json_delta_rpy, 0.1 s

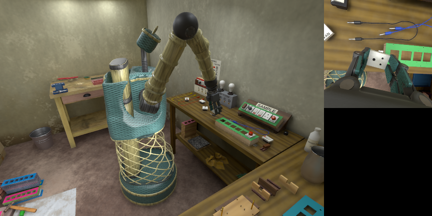R 551 -151 851, 26 5 -96, 22 -97 1, 52. Base. Camera 86 -1261 1444, 5 89 -44, 100 -8 -4

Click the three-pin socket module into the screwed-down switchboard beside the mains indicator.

{"arm": {"position": {"x": 11.7, "y": -21.7, "z": 0.0}, "rotation": {"roll": 1.3, "pitch": -0.1, "yaw": -7.0}, "grip": 0.33}}
